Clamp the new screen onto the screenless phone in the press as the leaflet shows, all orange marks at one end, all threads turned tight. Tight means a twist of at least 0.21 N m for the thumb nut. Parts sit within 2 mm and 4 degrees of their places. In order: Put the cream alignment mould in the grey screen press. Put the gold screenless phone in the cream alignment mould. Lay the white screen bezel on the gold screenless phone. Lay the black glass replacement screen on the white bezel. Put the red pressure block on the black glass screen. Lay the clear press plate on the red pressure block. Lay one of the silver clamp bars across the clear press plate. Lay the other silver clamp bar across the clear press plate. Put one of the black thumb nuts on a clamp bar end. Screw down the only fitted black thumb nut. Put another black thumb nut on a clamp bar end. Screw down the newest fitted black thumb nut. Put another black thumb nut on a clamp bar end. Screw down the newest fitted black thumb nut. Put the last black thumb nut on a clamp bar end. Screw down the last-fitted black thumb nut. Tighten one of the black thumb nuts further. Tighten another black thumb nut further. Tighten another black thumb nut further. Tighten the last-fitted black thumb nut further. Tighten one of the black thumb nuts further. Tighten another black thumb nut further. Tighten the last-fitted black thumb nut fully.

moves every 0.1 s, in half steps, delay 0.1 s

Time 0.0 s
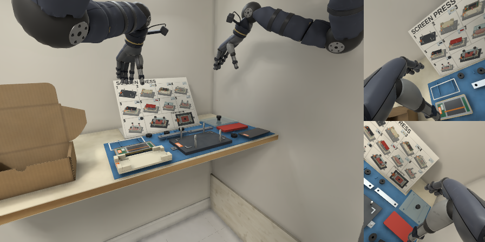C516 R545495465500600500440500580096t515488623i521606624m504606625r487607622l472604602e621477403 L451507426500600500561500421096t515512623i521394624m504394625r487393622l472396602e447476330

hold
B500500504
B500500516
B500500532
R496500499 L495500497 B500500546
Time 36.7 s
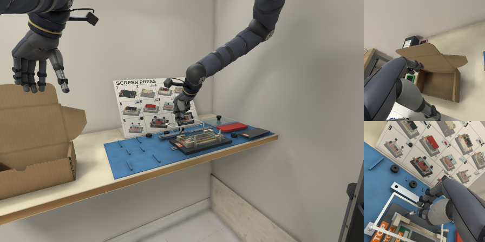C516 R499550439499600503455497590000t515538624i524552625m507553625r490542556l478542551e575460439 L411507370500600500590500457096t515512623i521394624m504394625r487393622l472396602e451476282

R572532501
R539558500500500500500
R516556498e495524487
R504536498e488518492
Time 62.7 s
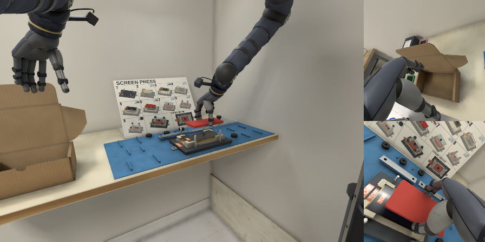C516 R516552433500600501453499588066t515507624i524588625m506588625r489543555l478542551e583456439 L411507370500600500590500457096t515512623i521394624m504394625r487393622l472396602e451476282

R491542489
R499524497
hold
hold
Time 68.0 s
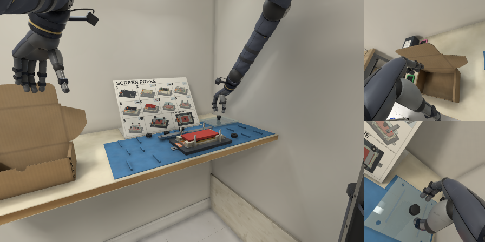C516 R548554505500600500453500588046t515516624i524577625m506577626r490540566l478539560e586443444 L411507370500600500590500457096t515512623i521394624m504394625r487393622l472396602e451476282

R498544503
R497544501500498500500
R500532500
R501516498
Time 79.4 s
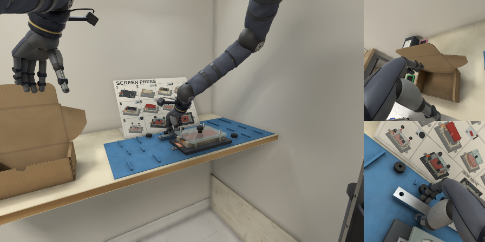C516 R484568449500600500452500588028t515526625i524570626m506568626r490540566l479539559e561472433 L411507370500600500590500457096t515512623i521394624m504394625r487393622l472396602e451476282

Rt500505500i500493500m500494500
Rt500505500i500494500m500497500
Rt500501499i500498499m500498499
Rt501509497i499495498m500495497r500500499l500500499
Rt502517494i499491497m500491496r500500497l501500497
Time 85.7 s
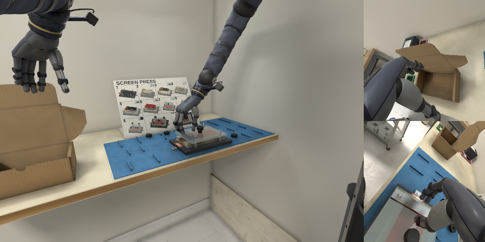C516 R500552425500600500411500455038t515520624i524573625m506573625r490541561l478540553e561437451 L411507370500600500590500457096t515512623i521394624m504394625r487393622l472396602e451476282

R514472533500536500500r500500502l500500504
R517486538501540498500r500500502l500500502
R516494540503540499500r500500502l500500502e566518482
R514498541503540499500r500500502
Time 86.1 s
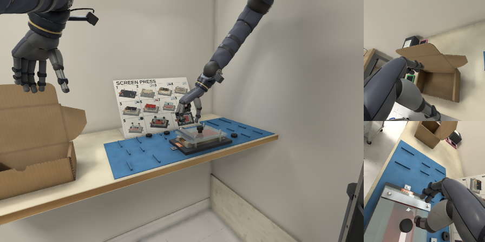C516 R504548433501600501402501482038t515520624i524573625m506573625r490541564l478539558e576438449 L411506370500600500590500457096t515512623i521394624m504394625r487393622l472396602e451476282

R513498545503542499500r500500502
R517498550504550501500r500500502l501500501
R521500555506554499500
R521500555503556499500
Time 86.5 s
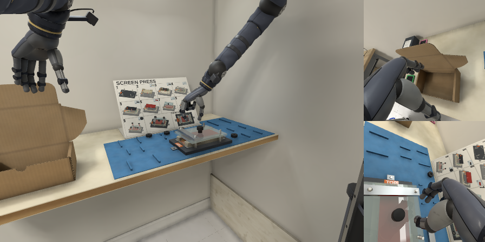C516 R508548444503600503402502519038t515520624i524573625m506573625r490540566l479539559e585441445 L411507370500600500590500457096t515512623i521394624m504394625r487393622l472396602e451476282

R518498556503556499500
R519500554504556498500
R519502554506556499500
R522504553506556499500
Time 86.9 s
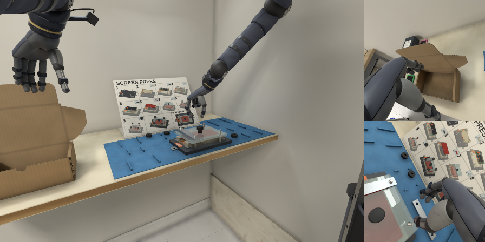C516 R512548456505600504419502558038t515520624i524573625m506573625r490541566l479539559e587442444 L411507370500600500590500457096t515512623i521394624m504394625r487393622l472396602e451476282

R522512553503556499500
R521526555503554499500
R517542546504546498500e482546488
R510558531504532498500
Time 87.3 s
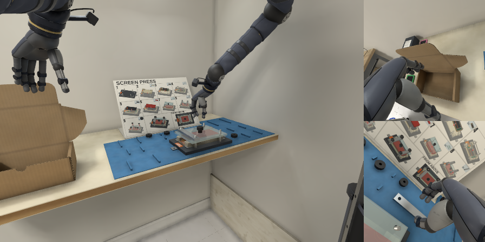C516 R517553468507600504448500585038t515520624i524573625m506573625r490541566l479539559e585450441 L411506370500600500590500457096t515512623i521394624m504394625r487393622l472396602e451476282

R506552516501518498500
R502526504
hold
hold
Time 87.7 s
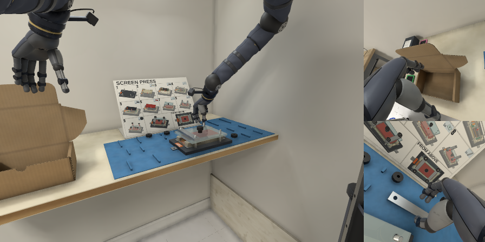C516 R518560470508600503455501589038t515520624i524573625m506573625r490541566l479539559e583456439 L411507370500600500590500457096t515512623i521394624m504394625r487393622l472396602e451476282

hold
Ri500502501
Rt500493501i498510502m499492497
Rt500481502i496521502m499478480
Rt500473500i494525499m499472460
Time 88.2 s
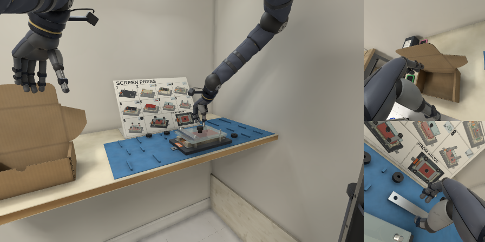C516 R518560470508600503455500589043t515516625i523580627m506568623r490541566l479539559e583456439 L411507370500600500590500457096t515512623i521394624m504394625r487393622l472396602e451476282

Rt500476497i494520496m500481456
Rt500486497i498511497m500494473
Rt500488497i497505498m501498492
Rt501488497m501500497
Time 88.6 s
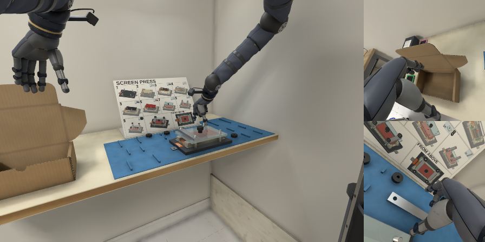C516 R517560471508600504455500589062t515496625i518604625m505544577r490541566l479539559e583456439 L411507371500600500590500457096t515512623i521394624m504394625r487393622l472396602e451476282

Rt500487496
R503506495498500503500t500503499i499492502
R503516495496498507500t500508499i500489502m500500499
R504522498496496509500t500509497i500486500
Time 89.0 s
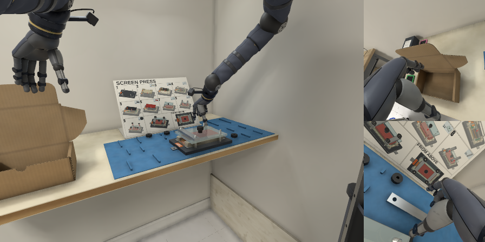C516 R517561471506600503455500589060t515497625i515601625m506544575r490541566l479539559e583457439 L411507371500600500590500457096t515512623i521394624m504394625r487393622l472396602e451476282

R503522502496496509500t500509493i500489495
R502516504497496508500t500511486i500489488
Rt501510485i501488484
R501502498t501510489i501490488
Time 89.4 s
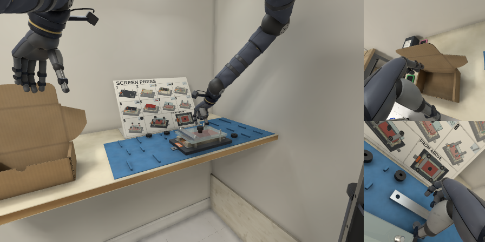C516 R518565471500600500452500588036t516512614i515583617m506543574r490541566l479539559e584458438 L411507370500600500590500457096t515512623i521394624m504394625r487393622l472396602e451476282

Rt500503497i500499501
Rt500510497i500493501m500500498r500500498l500500498
Rt500502499i500499497m500501500r500499500l499500500
Ri500500495m500500501l500500501
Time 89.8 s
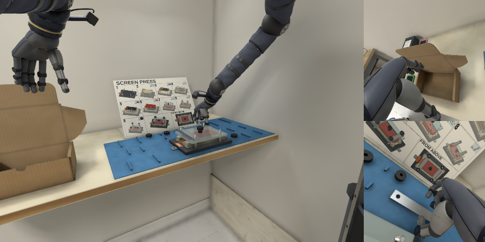C516 R518565471500600500452500588022t516521607i516574612m506543573r490540565l479539559e584458437 L411507370500600500590500457096t515512623i521394624m504394625r487393622l472396602e451476282

Rt500498500i500501497m500500501r500500501l500500501
Rt500503499i501492498m500500499r500501499l501500500
Rt501511497i503485495m500500497r500500497l500500497
Rt500501500i500498500m500499500r499500500l501500500
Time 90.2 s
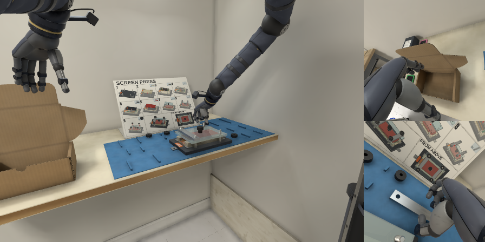C516 R518565471500600500452500588020t516522606i517570607m506544574r490540565l479539559e584458437 L411507370500600500590500457096t515512623i521394624m504394625r487393622l472396602e451476282

Rt500496501i499506502m500500501r500500501l500500501
hold
Rr500500501
hold
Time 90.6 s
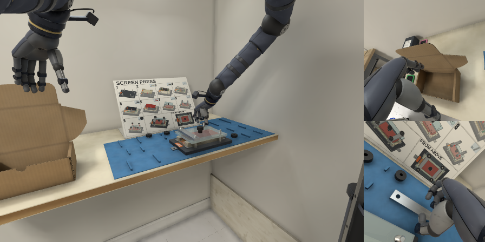C516 R518565471500600500452500588022t517521606i517573608m506544574r490540566l479539560e584458437 L411507370500600500590500457096t515512623i521394624m504394625r487393622l472396602e451476282

hold
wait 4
R498524499
R498544499498502499500
R500542500
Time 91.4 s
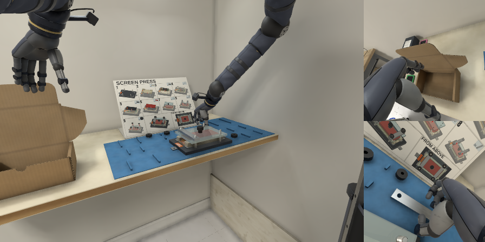C516 R518570470500600500453500588023t517521606i517573608m506544574r490540566l479539560e582462435 L411507370500600500590500457096t515512623i521394624m504394625r487393622l472396602e451476282

R501530503
R500516500
Rt500499500
Rt500498500
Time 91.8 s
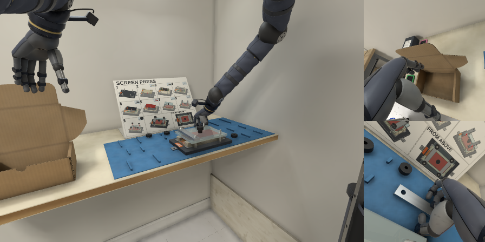C516 R518574471500600499453501588021t517522606i517573608m506544574r490540566l479539560e580466434 L411507370500600500590500457096t515512623i521394624m504394625r487393622l472396602e451476282

hold
Rt500502500i500496500
Rt501503500i501495500
Ri501495500
Rt501503500i501495500
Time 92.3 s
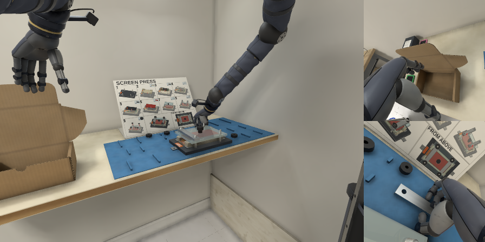C516 R518574471500600499453501588016t517525606i517568608m506544574r490540566l479539560e580466434 L411507370500600500590500457096t515512623i521394624m504394625r487393622l472396602e451476282

Ri500495500
Rt500502500i500495500
Rt500503500i500501500
Rt500503500i500502500
Rt500501500i501497499
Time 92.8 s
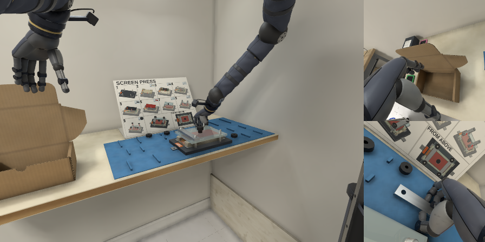C516 R518574471500600500453501588012t517528606i518565608m506544574r490540566l479539560e580466434 L411507370500600500590500457096t515512623i521394624m504394625r487393622l472396602e451476282

Rt500504498i501491497m500500498r500501498l500500498
Rt501509496i502488495m500500497r500500497l501500497
Rt501511496i502489495m500500497r500500497
Rt501512495i502488495m500500497r500500497l501501497
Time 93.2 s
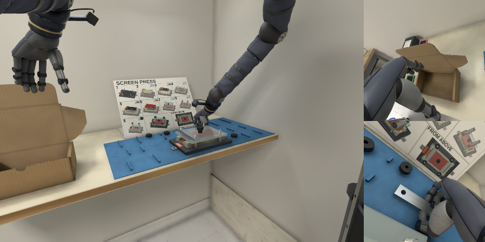C516 R518574471500600500453500588010t518528606i518563607m506544572r490540564l479539557e580466434 L411507370500600500590500457096t515512623i521394624m504394625r487393622l472396602e451476282

Rm500500497r500500497
Rm500500497r500500497l500500498
Rm500500497r500500497l500500498
hold
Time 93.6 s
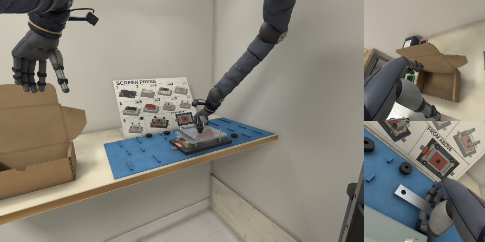C516 R518574470500600500453500588010t517529607i518563608m506544568r490540560l479540555e580466434 L411507370500600500590500457096t515512623i521394624m504394625r487393622l472396602e451476282

Rm500500497r500501497l500501498
R500496500
R500490500m500500497l500501498
R500486500
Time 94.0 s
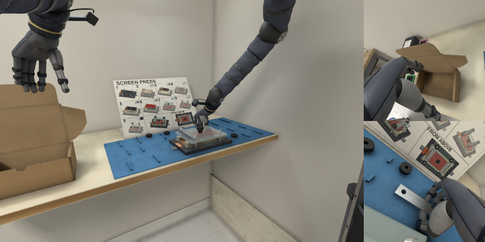C516 R518573471500600500453500588010t518529607i518564608m506544564r490541557l478541552e581465434 L411507370500600500590500457096t515512623i521394624m504394625r487393622l472396602e451476282

R500482500m500501498r500501499l500501499
R500478500
R500476500
R499466497r499502499
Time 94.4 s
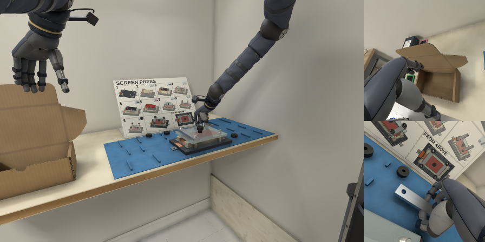C516 R518569471500600500453500588010t518529607i518564608m506545562r490542556l478542551e582462436 L411507370500600500590500457096t515512623i521394624m504394625r487393622l472396602e451476282

R500452500e511456522
R502440501e514446526
R504436501e516444523
R520446499e519444518
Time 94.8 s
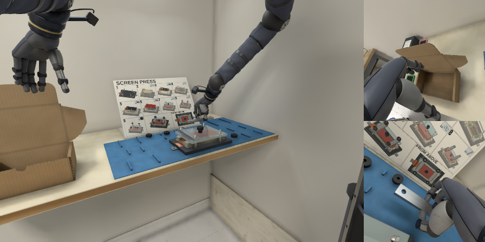C516 R518557471500600500453500588010t518529607i518564608m506545562r490543556l478542551e586451441 L411507370500600500590500457096t515512623i521394624m504394625r487393622l472396602e451476282

R540460501500502500500e522444515
R559480502
R571494502500504500500
R575498503
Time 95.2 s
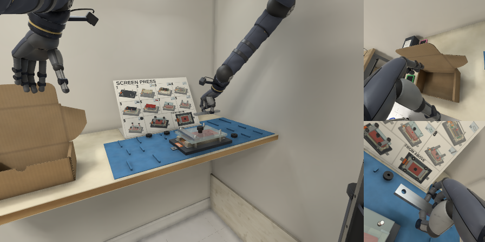C516 R530551471500600500455500589010t518529607i518564608m506545562r490543556l478542551e591440443 L411507370500600500590500457096t515512623i521394624m504394625r487393622l472396602e451476282

R575498503500504500500
R575500503498504499500
R574500502498504499500
R574502502500504500500
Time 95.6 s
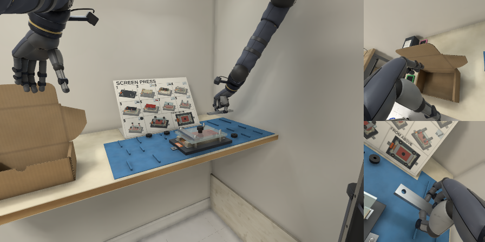C516 R547551472500600500457500590010t518529607i518564608m506545562r490543556l478542551e593432444 L411507370500600500590500457096t515512623i521394624m504394625r487393622l472396602e451476282

R569510501500504500500
R552526502
R530542501500502500500
R514550500
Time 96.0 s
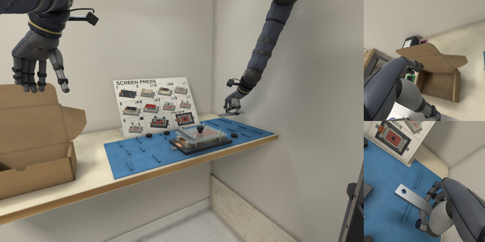C516 R558557472500600500459500591010t518529607i518564608m506545562r490543556l478542551e595434442 L411507370500600500590500457096t515512623i521394624m504394625r487393622l472396602e451476282

R503552499
R498552499
R498548499
R500536500
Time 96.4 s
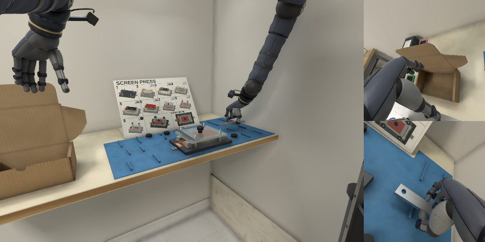C516 R559569472500600499459501591010t518529607i518564608m506545562r490543556l478542551e596447437 L411507370500600500590500457096t515512623i521394624m504394625r487393622l472396602e451476282

R498522499
R500510500
R500502500
hold
